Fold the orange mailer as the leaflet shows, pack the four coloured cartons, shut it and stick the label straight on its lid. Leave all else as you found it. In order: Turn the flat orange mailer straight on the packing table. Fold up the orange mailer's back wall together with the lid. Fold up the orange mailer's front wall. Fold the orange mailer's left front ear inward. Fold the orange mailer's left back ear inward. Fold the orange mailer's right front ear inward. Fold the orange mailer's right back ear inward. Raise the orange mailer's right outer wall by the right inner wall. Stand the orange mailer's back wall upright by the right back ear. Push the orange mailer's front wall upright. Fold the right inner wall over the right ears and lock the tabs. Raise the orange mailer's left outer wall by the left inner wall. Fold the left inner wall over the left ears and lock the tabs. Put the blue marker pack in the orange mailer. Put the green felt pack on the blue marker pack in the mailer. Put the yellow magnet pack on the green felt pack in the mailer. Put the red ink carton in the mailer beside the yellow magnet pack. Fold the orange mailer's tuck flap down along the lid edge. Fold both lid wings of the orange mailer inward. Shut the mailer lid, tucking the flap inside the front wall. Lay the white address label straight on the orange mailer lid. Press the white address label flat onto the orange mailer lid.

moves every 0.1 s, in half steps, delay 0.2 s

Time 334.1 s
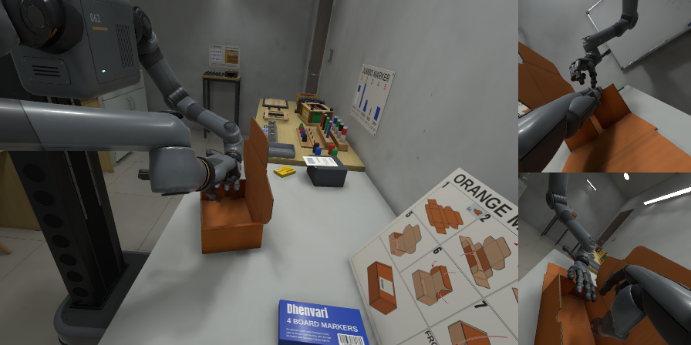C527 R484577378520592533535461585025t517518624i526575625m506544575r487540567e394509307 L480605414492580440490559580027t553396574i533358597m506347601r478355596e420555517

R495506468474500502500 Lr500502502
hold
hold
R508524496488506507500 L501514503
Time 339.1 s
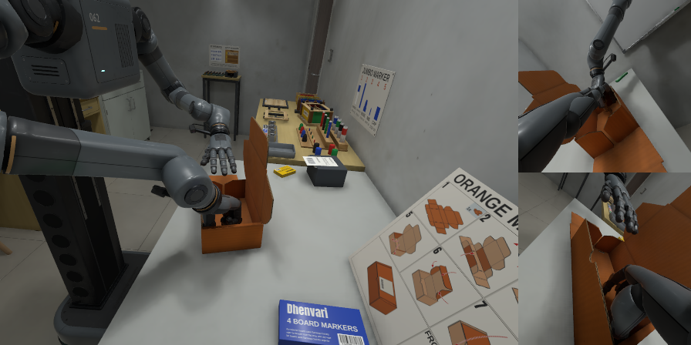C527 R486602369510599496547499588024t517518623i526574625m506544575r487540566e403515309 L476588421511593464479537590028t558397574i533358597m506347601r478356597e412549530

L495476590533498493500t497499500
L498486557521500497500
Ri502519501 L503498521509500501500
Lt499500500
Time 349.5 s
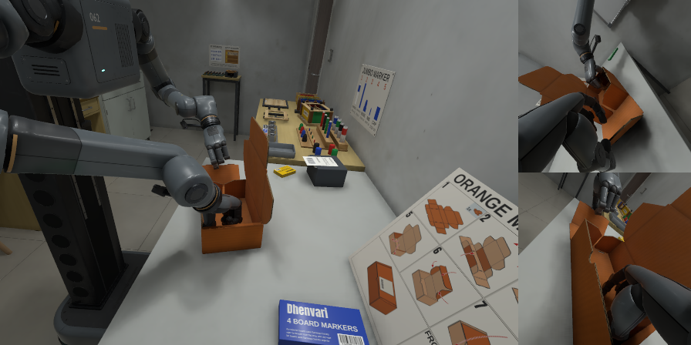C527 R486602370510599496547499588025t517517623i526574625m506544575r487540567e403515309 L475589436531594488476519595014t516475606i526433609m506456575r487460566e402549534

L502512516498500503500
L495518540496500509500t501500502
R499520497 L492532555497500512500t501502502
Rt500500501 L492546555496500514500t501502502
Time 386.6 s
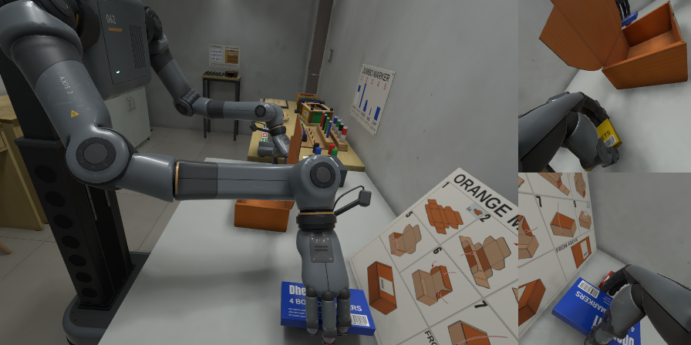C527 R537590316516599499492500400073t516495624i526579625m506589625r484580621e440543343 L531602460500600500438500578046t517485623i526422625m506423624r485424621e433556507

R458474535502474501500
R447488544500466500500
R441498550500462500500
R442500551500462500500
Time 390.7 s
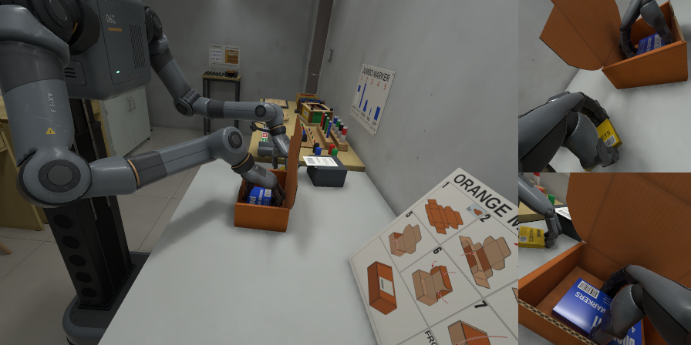C527 R512601407501599516600500490075t517493624i527579625m506589625r485579621e418553342 L531602460500600500438500578046t517485624i526422625m506423625r485424621e433556507

R500498500
R500488500
R500472500t500501500
R498448499e511490488
R497426501t500501500i500503500m500503500r500503500e515486484
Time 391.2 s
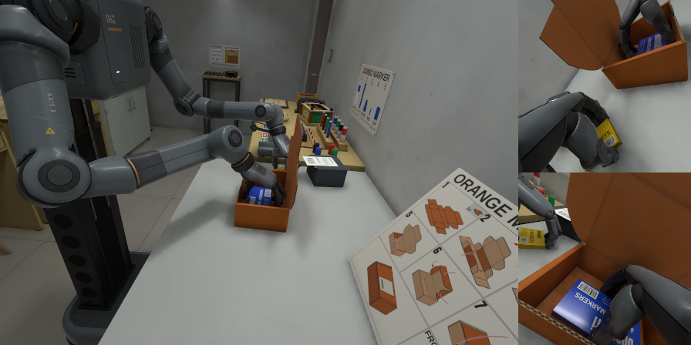C527 R511599408501599516600500490078t517492623i527581625m506592625r484582621e418553342 L531602460500600500438500578046t517485624i526422625m506423625r485424621e433556507

R497414498t500501500i501507500r499507500
R493418493
R481436471t500502500i501509500r499508500
R467456445t500503500i501507500r499508500
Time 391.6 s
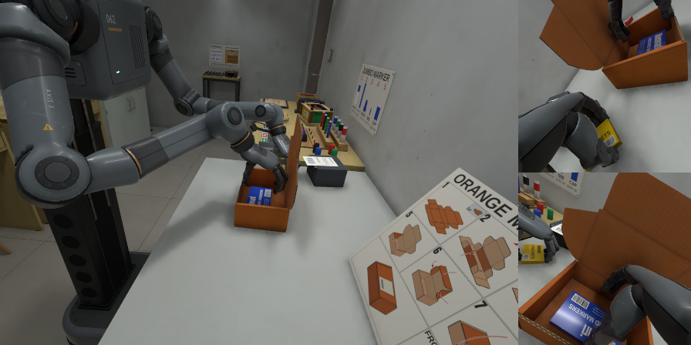C527 R511583407502599516600500490080t517494623i527586625m506594625r484586622e420550339 L531602460500600500438500578046t517485624i526422625m506423625r485424621e433556507

R455478422500502500500t500503500
R452492406499506502500t500503500e424466440
R458500397496514502500i500501500e423462446
R463504396496522502500e426464460
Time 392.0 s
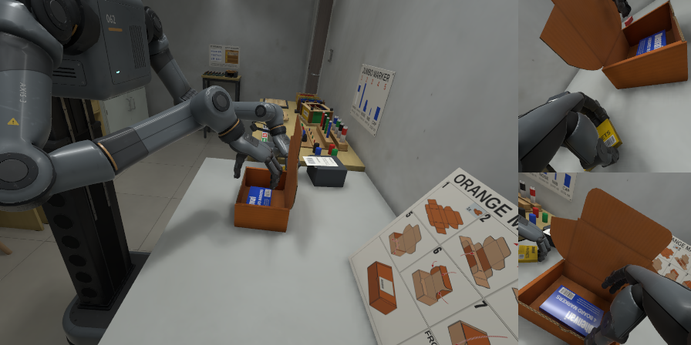C527 R503575394502599516599500489080t517497624i528594625m506594625r483595622e413547331 L531602460500600500438500578046t517485624i526422625m506423625r485424621e433556507

R469504395496526502500t500501500
R470506394496526502500
R471506392495528504500
R470506394495528504500
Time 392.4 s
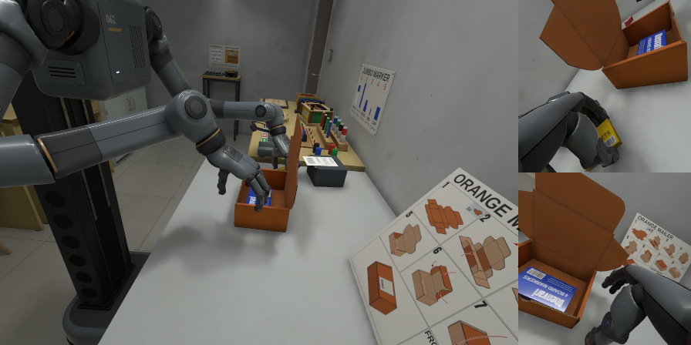C527 R496576371503599513596501473079t517499624i528594625m506594625r483595622e397539322 L531602460500600500438500578046t517485624i526422625m506423625r485424621e433556507

R470506394495528504500
R471506392495528504500e450470493
R471506392496528502500e452472497
R471506392496528502500e456478502
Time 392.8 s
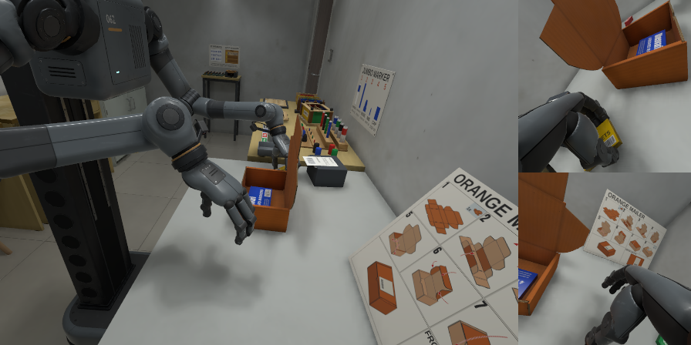C527 R489577348503599510589502454079t517499624i528594625m506594625r483595622e383533319 L531602460500600500438500578046t517485624i526422625m506423625r485424621e433556507

R471506395495528504500e463486505
R471506392493528503500e471488505
R471506392493526503500e473490504
R471504392495526504500e481492504
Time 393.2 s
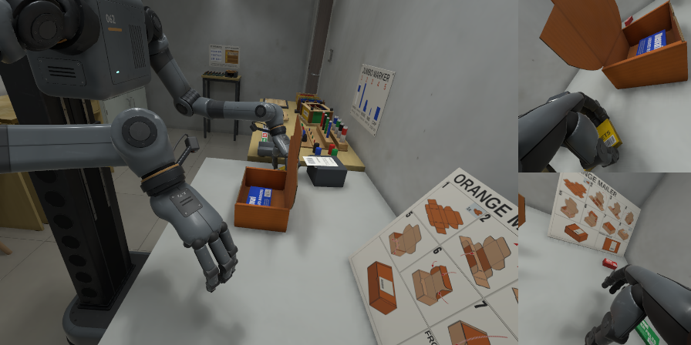C527 R483578324503600507577503437079t517499624i528594625m506594625r483595622e373528319 L531602460500600500438500578046t517485624i526423625m506423625r485424621e433556507

R471504392496528502500e485494504
R471506395496528502500e492496502
R471506392495528504500e498498499
R471506395493528503500e504498498
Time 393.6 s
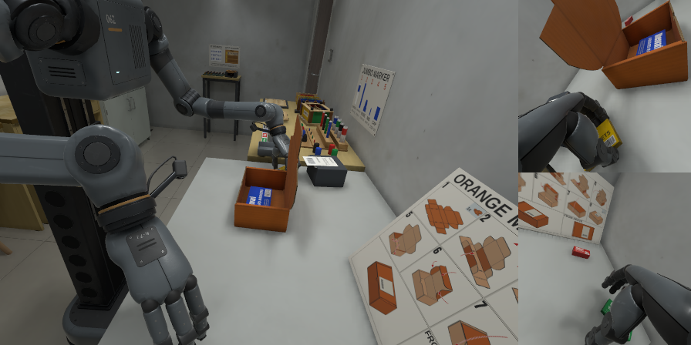C527 R476579301502600504563502422079t517499624i528594625m506594625r483595622e369526320 L531602460500600500438500578046t517485624i526423625m506423625r485424621e433556507

R476520410496524502500
R481534427496518502500
R489526462497510501500
hold
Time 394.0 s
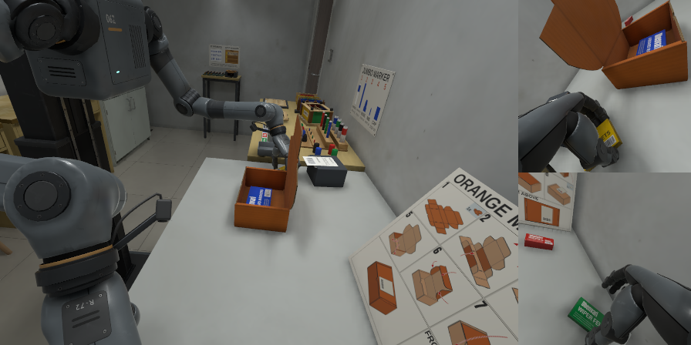C527 R470582280500600501547501412079t517499624i528594625m506594625r483595622e369526320 L531602460500600500438500578046t517485624i526423625m506423625r485424621e433556507

hold
R502500501
hold
R502504501t500503500i500498500m500497500r500499500
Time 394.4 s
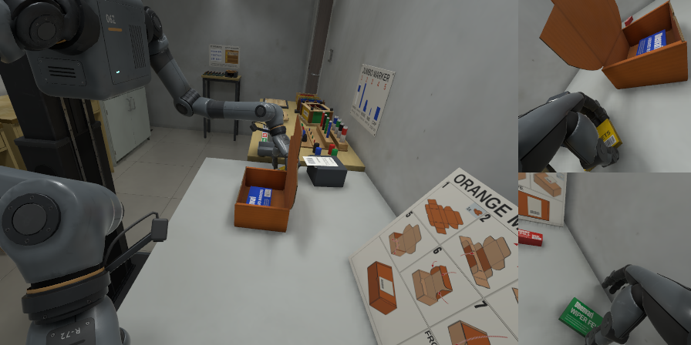C527 R469585277500600500545500411079t517499624i528594625m506594625r483595622e370527320 L531602460500600500438500578046t517485624i526423625m506423625r485424621e433556507

R497526508t500505500i500496500m500495500r500496499 Lt502489499i500507499m500503499
R495550511500502500500
R496558509t500505500i500496500m500495500r500496500
R497552505t500505500i500496500m500495500r501494500
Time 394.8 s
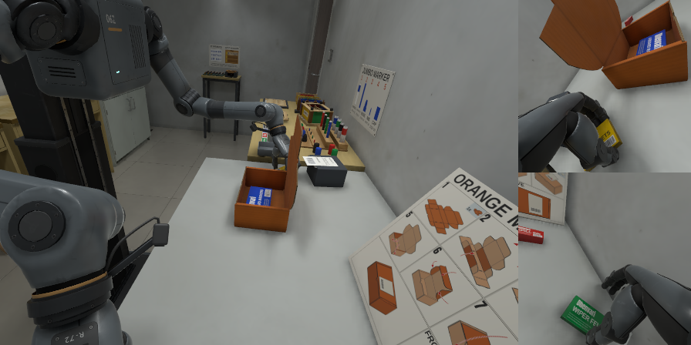C527 R469589278500600500545500410072t517503624i528592625m506591625r483593621e370528321 L531602460500600500438500578045t517485624i526423625m506423624r485424621e433556507

R499544502i500496500m500495500e506512506
R500538500t500504500i500496500m500495500r500495500
R500526500t500504500i500496500m500495500r500495500
R500514500t500504500i500496500m500495500r500495500
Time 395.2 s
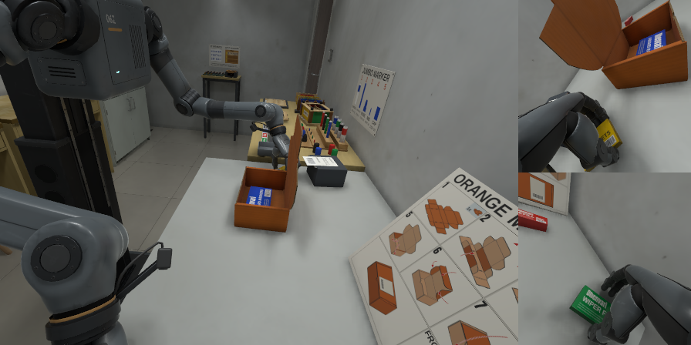C527 R469599278500600500544500410062t517507624i527587625m506585625r484586621e371532323 L531602460500600500438500578045t517485624i526423625m506423624r485425621e433556507

R501506503t500504500i500496500m500495500r500495500
Rt500504500i500495500m500495500r500495500
R500500500t499504500i500495500m500495500r500495500
Rt499504500i500495500m500495500r500495500
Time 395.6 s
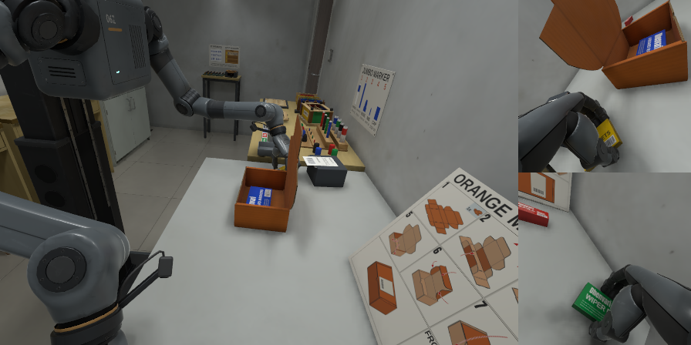C527 R469602279500600500544500410052t517512624i527582625m506579625r484581621e372534324 L531602460500600500438500578045t517485624i526423625m506423624r485425621e433556507

Rt500499500i500495500m500500499r500495500
Rt500499500i500495500m500501500r500495500
Ri499494500r500501500
Rt500505500i500499500m500498500r500499500
Rt500511499i500499499m500496499
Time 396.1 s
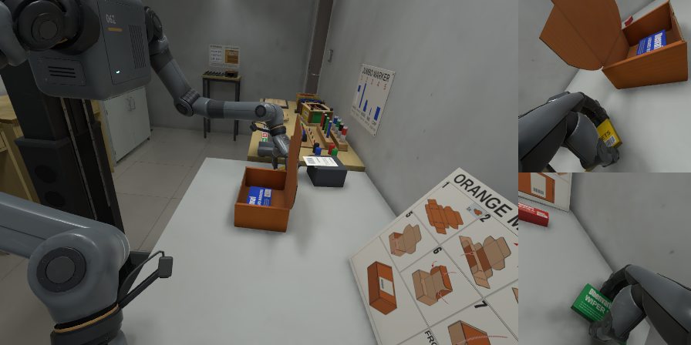C527 R469602278500600500544500410049t517511624i526575625m506577625r485574621e372534324 L531602460500600500438500578045t517485624i526423625m506423624r485425621e433556507

Rt501515499i500497499m500496499
R500494500t500512499i500495499
R500462500i499493499m500496499
R500430500r500498499
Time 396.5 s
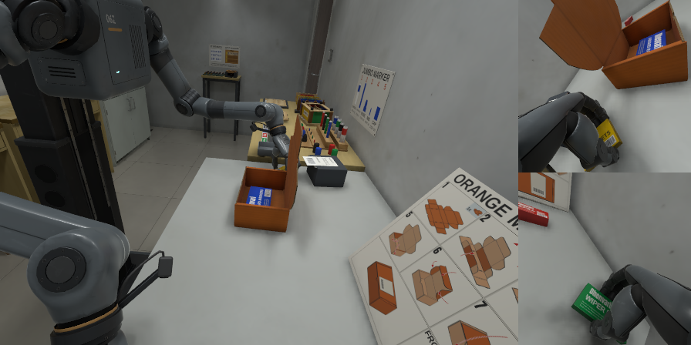C527 R469602278500600500544500410045t517514624i526576625m506576624r485575621e372534324 L531602460500600500438500578045t517485624i526423625m506423624r485425621e433556507

R501414503e486464481
R501414506
R506428521500494500500
R513446542500488500500
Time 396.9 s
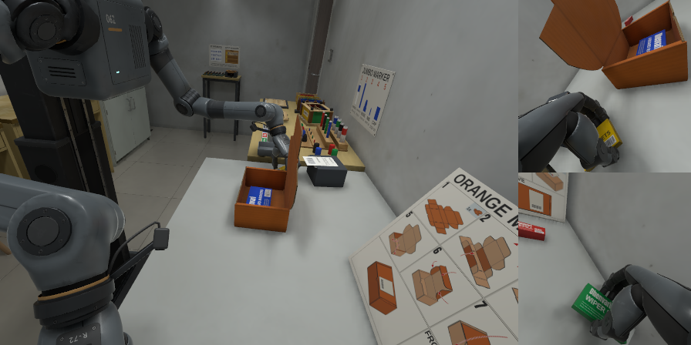C527 R469588279500600500544500410045t517514624i526575625m506576624r485575621e369529322 L531602460500600500438500578045t517485624i526423625m506423624r485425621e433556507

R523470573500480500500
R530488596499474502500e503494495
R532498608501472503500e509496494
R532500610502472501500e513502494
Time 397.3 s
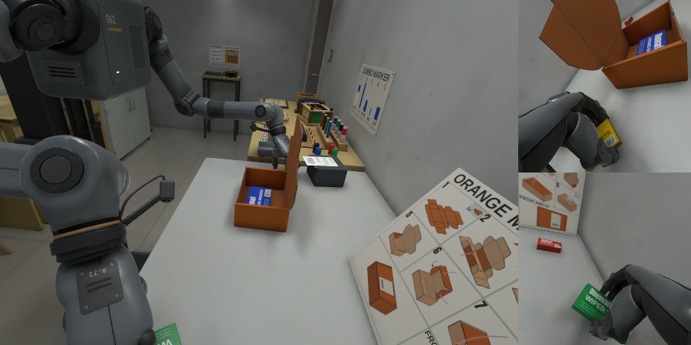C527 R473578293500600500556500417045t517514624i526575625m506576624r485575621e368525320 L531602460500600500438500578045t517485624i526423625m506423624r485425621e433556507

R534502611503472499500e519506493
R534500609501472498500
R534500609500470500500
R532500610500470500500
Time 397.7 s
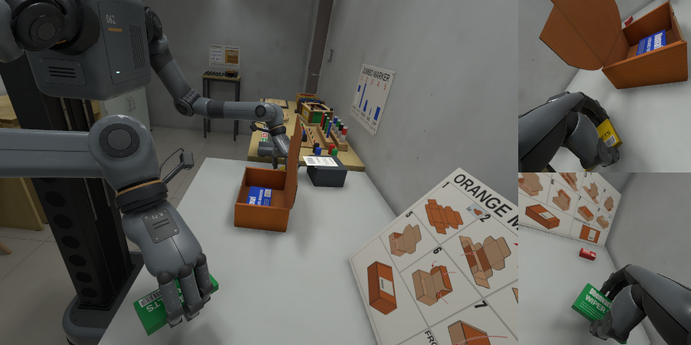C527 R479578314500600500570500428045t517514624i526575625m506576624r485575621e370526319 L531602460500600500438500578045t517485624i526423625m506423624r485425621e433556507

R534500609502472501500
R532500610503472499500e552516494
R532500610503470499500
R532500608502470501500
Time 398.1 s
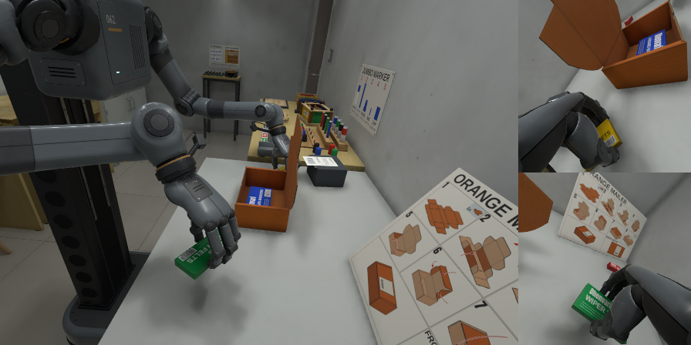C527 R486578337500600499583500445045t517514624i526575625m506576624r485575621e379529318 L531602460500600500438500578045t517485624i526423625m506423624r485425621e433556507

R534500609500472500500 Lt500489498r500500501
R534500609501472498500
R534500609503470499500
R534500609502470501500 Lt501489499r500502500
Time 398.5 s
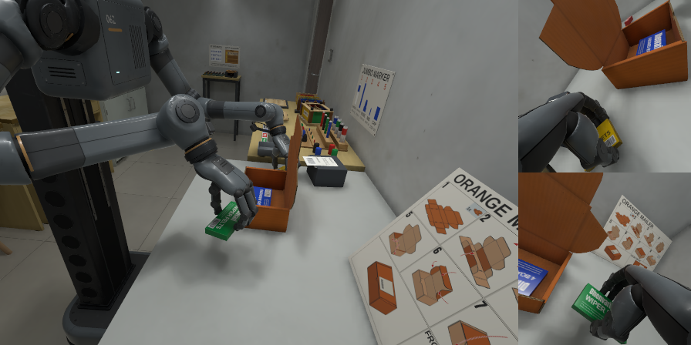C527 R493578361500600499593500464045t517514624i526575625m506576624r485575621e392535319 L531602460500600500438500578045t517485623i526423625m506423624r485424621e433556507

R533500606502474501500e574528533
R534500604503476499500e576526538
R537500596501484498500e573526546
R540500589500492500500
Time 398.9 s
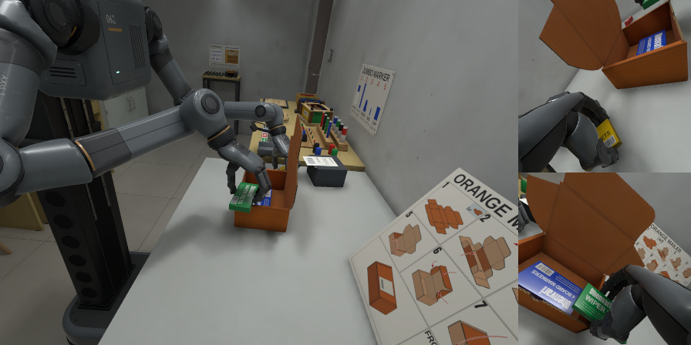C527 R500578384500600500599500484045t517514624i526575625m506576624r485575621e408542325 L531602460500600500438500578046t516485623i526423625m506423624r485425622e433556507

R539504579
R536514569
R527534547
R517552525
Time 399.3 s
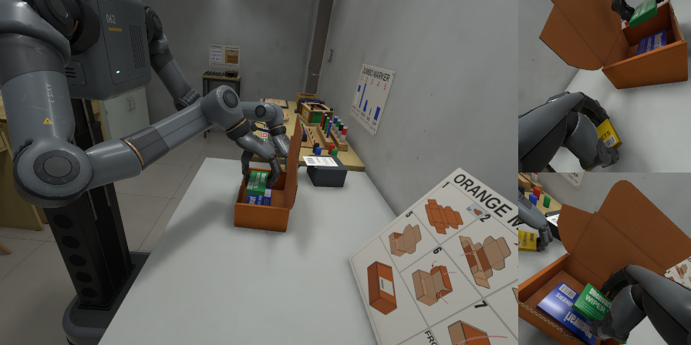C527 R508579403499600499599501490045t517514624i526575625m506576624r485575621e423547336 L531602460500600500438500578046t516485623i526423625m506423624r485425622e433556507

R508566510
R504566501
R501554498
R500534500e495502497
